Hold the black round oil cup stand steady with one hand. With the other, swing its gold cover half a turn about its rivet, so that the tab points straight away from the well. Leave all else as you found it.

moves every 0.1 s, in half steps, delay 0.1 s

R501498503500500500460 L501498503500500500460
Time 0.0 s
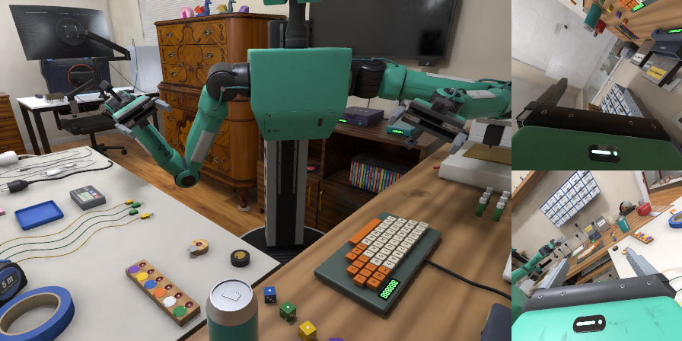C523 R428547445567507426431543442110e425619527 L577542390440507421577533445110e686545487

R506506495507496505460 L490502500508500503460
R514516483515490513460 L477508498518500510460
R523530467527480521473 L459516493530500516475
R531540456537470528500 L444524490544500521500
R537544450540464530500 L433526488551498525500
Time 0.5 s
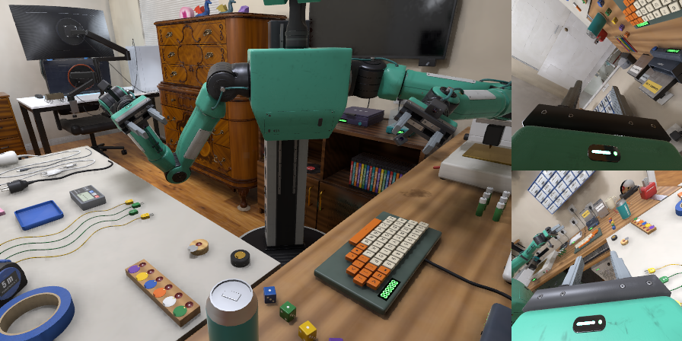C523 R432552440573525437433544440052e416614527 L571545389439515422573549452056e684544481

R539544451539462527500 L432528489552494524500
R539542451536462525500 L434528490553492522500
R539538451533460523500 L435528492553490522500
R539536451529460518500 L438530491553488522500
R539534451522460513500e451414410 L438530491551486521500
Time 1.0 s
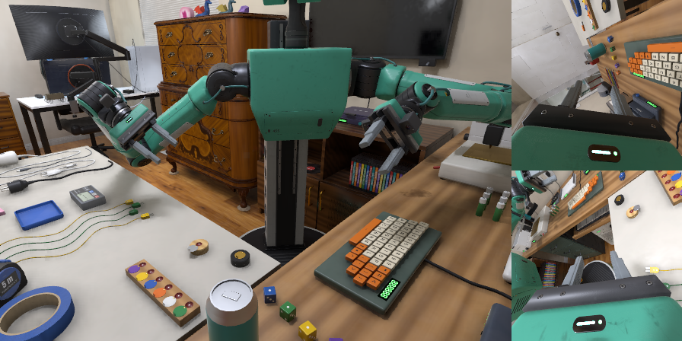C523 R443564425579559481446551433052e389589512 L553554385438538431559580490056e672544462

R537532450519462508500e474432401 L438530491552484519500
R535530449514464505500e499460397 L437530493552482517500
R536530447508464503500 L437532493550480515500
R541528448502464501500e535502397 L440532492550476515500
R543528445495466497500e535496407 L441534493551474514500
